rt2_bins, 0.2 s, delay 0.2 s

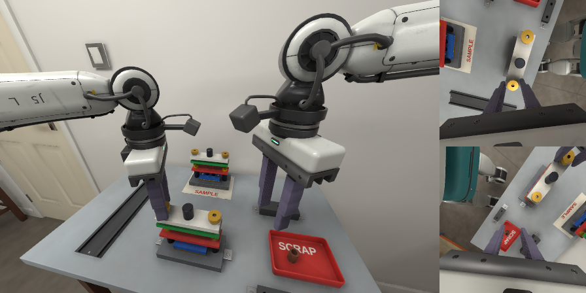R 330 -163 193, 0 0 -100, 100 9 0, 44. L 428 56 151, 0 0 -100, -100 -1 0, 40. Base. Camera 159 -20 433, 87 -19 -45, -22 -98 0

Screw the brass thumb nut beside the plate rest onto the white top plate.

0 128 128 128 128 128 128 168 128 128 128 128 128 216 176 128 128 128
